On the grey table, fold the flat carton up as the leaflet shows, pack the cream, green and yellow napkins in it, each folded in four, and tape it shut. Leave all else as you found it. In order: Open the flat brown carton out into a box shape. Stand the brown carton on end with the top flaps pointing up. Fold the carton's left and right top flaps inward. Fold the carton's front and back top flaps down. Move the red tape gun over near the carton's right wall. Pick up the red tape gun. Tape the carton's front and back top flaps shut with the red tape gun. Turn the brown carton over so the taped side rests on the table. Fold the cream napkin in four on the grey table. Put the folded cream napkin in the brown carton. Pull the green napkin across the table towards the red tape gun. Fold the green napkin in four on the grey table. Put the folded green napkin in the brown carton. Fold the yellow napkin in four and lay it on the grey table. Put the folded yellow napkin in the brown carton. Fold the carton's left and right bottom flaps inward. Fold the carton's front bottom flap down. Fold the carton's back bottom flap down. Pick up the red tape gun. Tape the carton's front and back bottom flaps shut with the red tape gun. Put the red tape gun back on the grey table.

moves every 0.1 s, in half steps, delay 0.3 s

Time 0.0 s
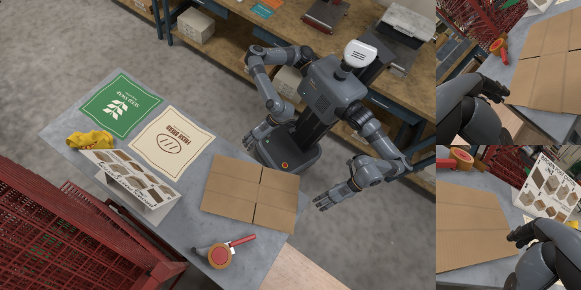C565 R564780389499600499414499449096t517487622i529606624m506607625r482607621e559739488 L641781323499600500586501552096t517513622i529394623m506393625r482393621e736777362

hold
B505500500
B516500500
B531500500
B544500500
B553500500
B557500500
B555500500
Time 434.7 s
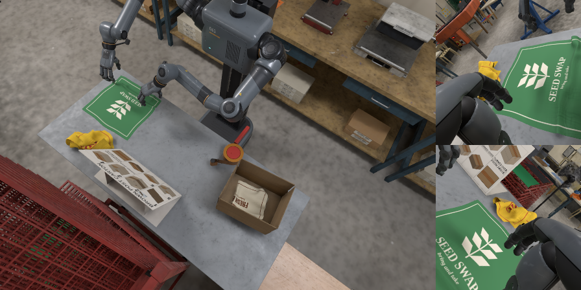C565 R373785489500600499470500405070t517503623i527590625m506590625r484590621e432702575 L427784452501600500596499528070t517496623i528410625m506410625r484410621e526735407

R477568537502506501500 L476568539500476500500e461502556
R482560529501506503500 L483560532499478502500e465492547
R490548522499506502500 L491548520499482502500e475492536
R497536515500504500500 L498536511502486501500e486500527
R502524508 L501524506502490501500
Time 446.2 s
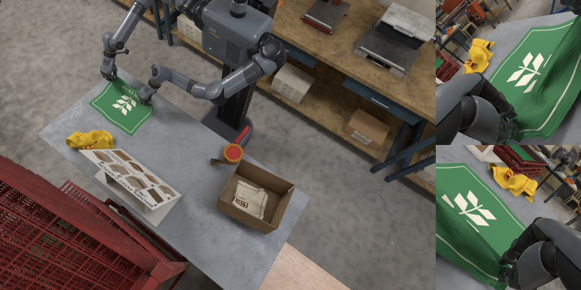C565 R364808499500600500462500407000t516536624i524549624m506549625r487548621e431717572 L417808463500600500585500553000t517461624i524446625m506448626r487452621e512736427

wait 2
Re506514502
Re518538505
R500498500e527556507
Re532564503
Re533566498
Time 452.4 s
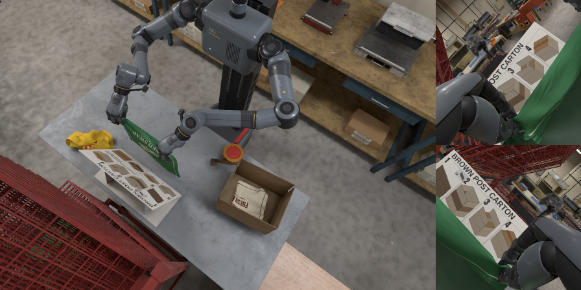C565 R405754397488598483463480409000t516536624i524549624m506549625r487548621e418741513 L458754359488598484584519551000t517461624i524446625m506448626r487452621e575701381

hold
hold
R500502500 L501500498
R496504492 L497504491
R493510483 L493510483
R489518473 L487518476
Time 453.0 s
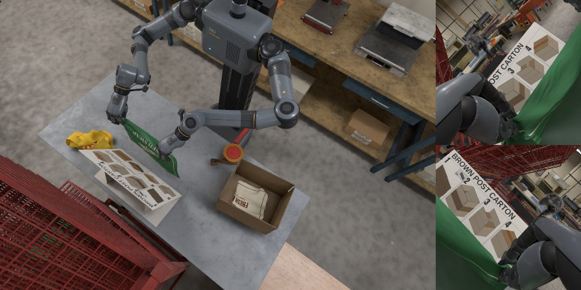C565 R405754397488598483463480409000t516536624i524549624m506549625r487548621e418741513 L458754359488598484584519551000t517461624i524446625m506448626r487452621e575701381

R489526470 L487526474
R495534482 L493536485
R503540499500500500500 L502542501501500498500
R508542513501500498500e509508516 L508542513503500499500
R512540518502500497500 L514538519503500499500
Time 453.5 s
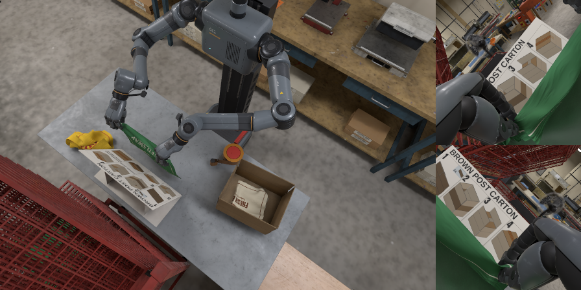C565 R403759392488598484463481409000t516536624i524549624m506549625r487548621e420742509 L455759354489598484584518551000t517461624i524446625m506448626r487452621e572704381

R516536523504500498500 L519536522501500498500
R521536526504500498500 L521536526502500497500
R522530528 L521532526504500498500
R521530529502500497500 L521528529504500498500
R521528529 L523528530
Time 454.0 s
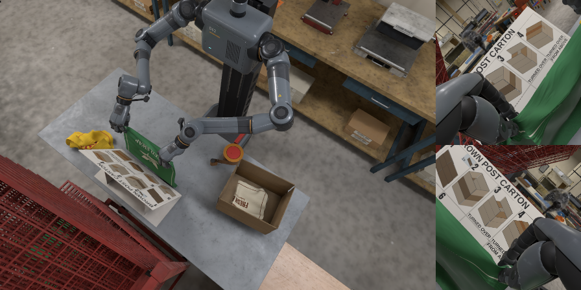C565 R406770396490599486463483409000t516536624i524549624m506549625r487548621e422745514 L459770358490598486584516552000t517461624i524446625m506448626r487452621e574709382

R521528529504500498500 L521528529502500497500
R521530529 L521530529504500498500e513504502
R521530529504500498500 L521530529504502498500e515508503
R521530529 L522530528e517512504
R521528529502500497500 L521530529502500497500
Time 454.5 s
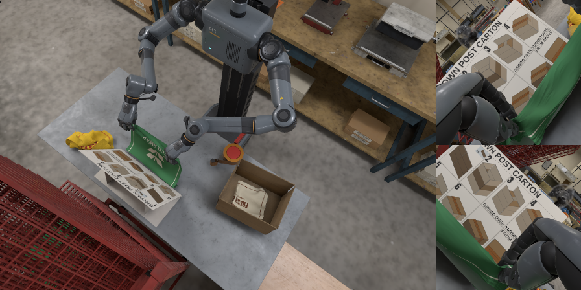C565 R411777403492599488463486408000t516536624i524549624m506549625r487548621e424748520 L464777365492599488584513552000t517461624i524446625m506448626r487452621e577713383

R521530529504500498500 L523530530504500498500
R521530529504500498500 L521530529504500498500
R521530529504500498500 L522530528504500498500
R523528530504500498500 L521528529502500497500
R523528530504500498500 L523528530502500497500
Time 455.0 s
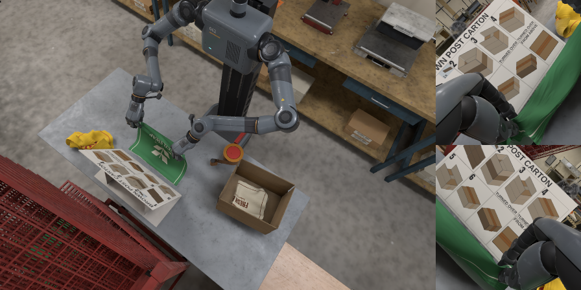C565 R417785411494599491462489408000t516536624i524549624m506549625r487548621e427751528 L469785374493599491585510552000t517461624i524446625m506448626r487452621e581716384

R523528530502500497500 L523528530504500498500
R523526530502500497500 L524526531504500498500
R522524532504500498500 L524524531502500497500
R523524530504500498500 L524524531502500497500e511508505
R524524531 L524524531e511508505
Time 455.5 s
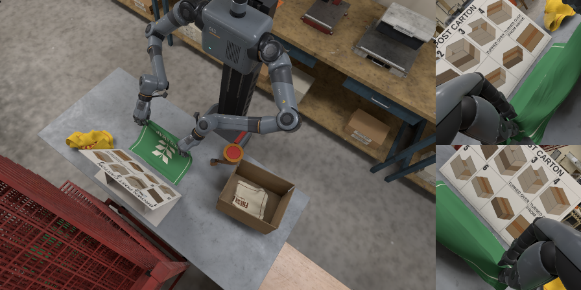C565 R424794420496600494462493408000t516536624i524549624m506549625r487548621e431753536 L476794382496600494585507553000t517461624i524446625m506448626r487452621e585721386

R525524534502500497500 L524522531503500499500
R523522533 L523524533504500498500
R523524530504500498500 L524524531504500498500
R523526530 L523526530504500498500
R521530529504500498500 L520530528502500497500
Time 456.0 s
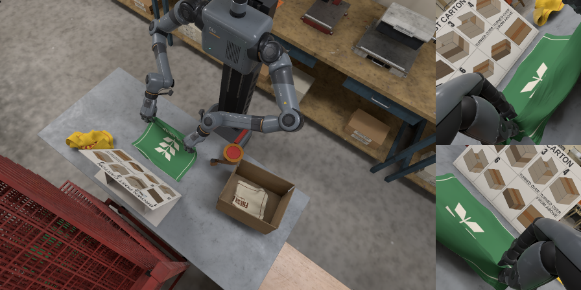C565 R430801428498600496462496408000t516536624i524549624m506549625r487548621e435754544 L483800391498600497585504553000t517461624i524446625m506448626r487452621e589724388

R517534524504500498500e509498516 L517536524502500497500
R510540514 L511540515
R504544508501500498500 L505544506503500499500
R502540501 L502540501
R499532497 L500530500e492510502
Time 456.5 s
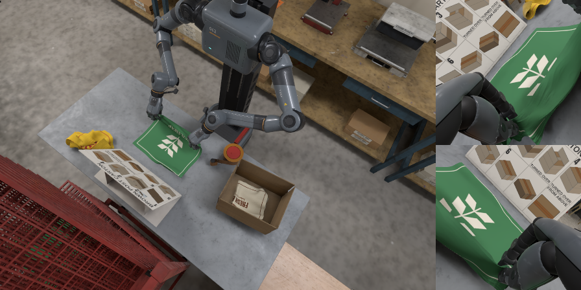C565 R435809436500600499462499407000t516536624i524549624m506549625r487548621e438755549 L488809399500600499585500553000t517461624i524446625m506448626r487452621e591729390

R498522499 L498522499e491504499
R498514499 L498514496e494506501
R500508500 L499508497
R500504500
hold
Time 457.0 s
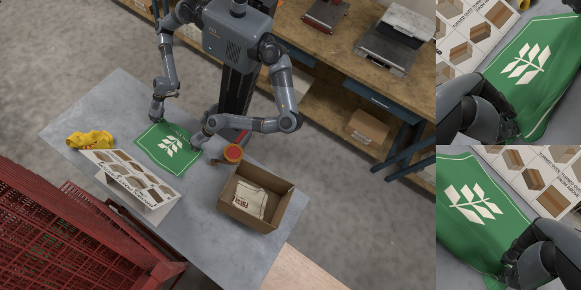C565 R435817436500600500462500407000t515537624i524549624m506549625r487548621e440757548 L488817399500600500585500553000t517461624i524446625m506448626r487452621e589733391

hold
Rt504527488i499484493m500492495 Lt503473488i499516493m500509495
Rt503514495i500497499m500503499r499510502 L503502502t502487495i500504498m500498499r499490502
R502500504t501488501i502522503m500520502r498523502 L505502503t500514501i502481501m500482501r498477502
R503500507t501468500i503534501m500537500r496539500 L506502502t500534500i503469500m500465499r496459500
R503500507t501464500i504537499m500531500 L506500502t500539500i503471500m500468499r497469498
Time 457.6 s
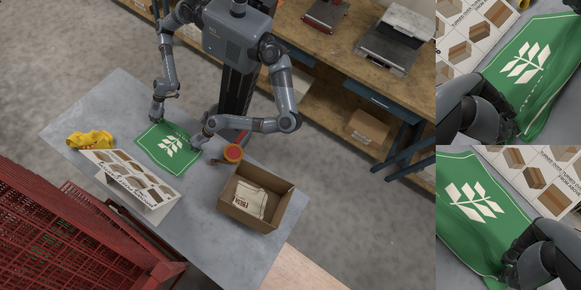C565 R435818436500600500462500407000t515537624i524549624m506549625r487548621e441757548 L488818399500600500585500553000t517461624i524446625m506448626r487452621e589733392

R504500505t500476499i502523498r498518498 L507502505t500533498i503472497m500475498
R504500505m500509499r499507498 L505502506t500516498i501487498m500488498r499494498
R504498505 L505500506t500503499i500496499m500496499
R504498505i500501500 L504500505t500497500i500503500r500501500
R503500507 L504500505t500490501i499507501m500504501r500505500
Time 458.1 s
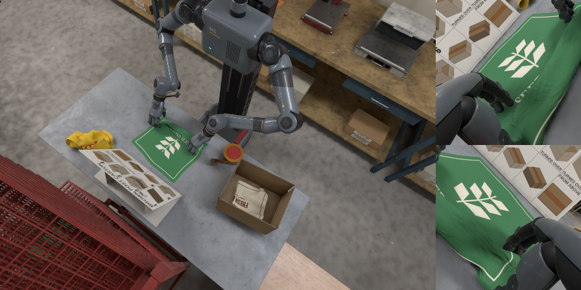C565 R436818438500600500462500407066t517505624i527588625m506585625r484588622e441757550 L489818400500600500585500553072t517499623i528410625m506410624r484412621e591733392

R503500507 L504502505t500497501i500501501m500502501r500499500
R503502507 L507504505
R504504505 L507506505i500498500
R504504505 L507506505r500499500
R504502505 L508504506
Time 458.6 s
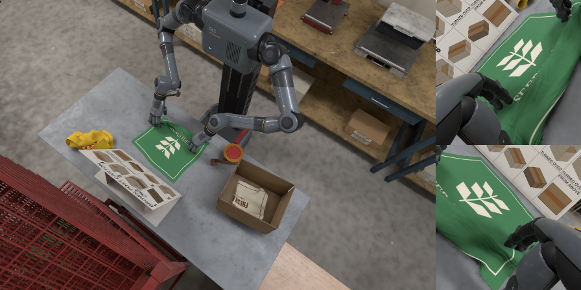C565 R437818439500600500462500407070t516503624i527589625m506590625r484590621e442756551 L490818401500600500585500553068t517495624i527411625m506409624r484412621e592733393

R504502505 L508504506m500502501
R503504507 L508506506
R504504508 L508506506m500503500
R504504508 L509504504
R503504507m500499500 L508504503
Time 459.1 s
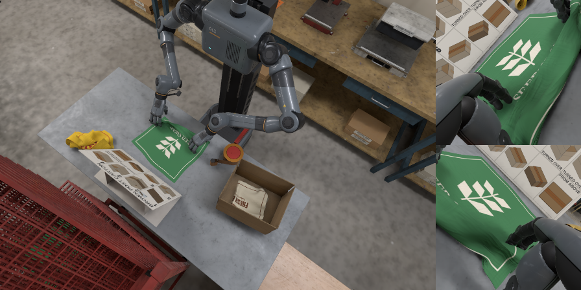C565 R438819441500600499462500407071t516503624i527589625m506590625r484590621e443756553 L492818402499600500585501553070t517496624i527410625m506408625r484410621e593733393

R503504507 L507504505m500503500
R503504507 L507504505
R504504508 L508504506
R504504508m500498500 L508504506
R504504508 L507506505m500501501
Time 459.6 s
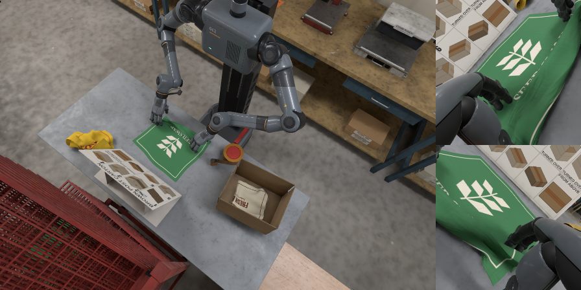C565 R439819442500600499462499407071t516503624i527589625m506591625r484590621e444756554 L493818403499600500585501553069t517496624i527410625m506411624r484410621e594733394

L505504503t500501499m500500501
R499504504 L505504503501500498500
R501504503m500498500
L502506501m500501500
Lt500500501
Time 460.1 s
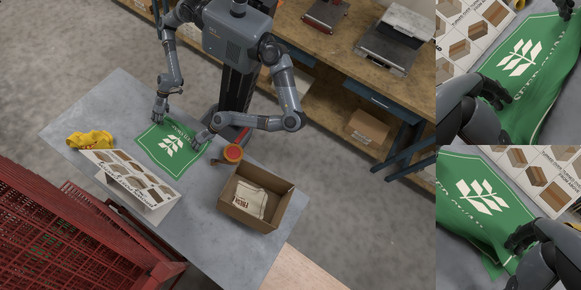C565 R440819443500600499462499407071t516503624i527589625m506591624r484590621e444755555 L495818404499600500585501553070t517497623i527410625m506410625r484410621e595733394

hold
hold
Lt500499500
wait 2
Rm500499501
R499500502t500505500i500497500m500495501r500495500
R499494502t500510500i499492499m500490500r501489500
R502490497t500512500i499490500m500488500r501488500
R509490487499506502500t500511500i499489500m500490500r501494500
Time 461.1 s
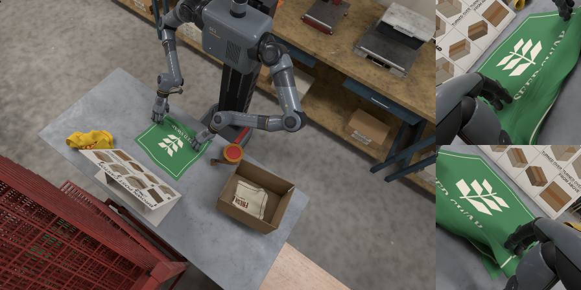C565 R440819444500600499462499407070t516503624i527589625m506590624r484590621e444755556 L495818404499600499585501553070t517496624i527410625m506410625r484410621e595733394

R512492482496512502500t501504500i500498500m500499500r500496500
R507496486496510502500t500498500i500499500m500499500r500499500
R504498488496506502500t500502500i500497500m500498500r500497500
R501500488496506502500t500507499i499494499m500496499r501494500
R500500490t500501500i500499500m500499500r500499500
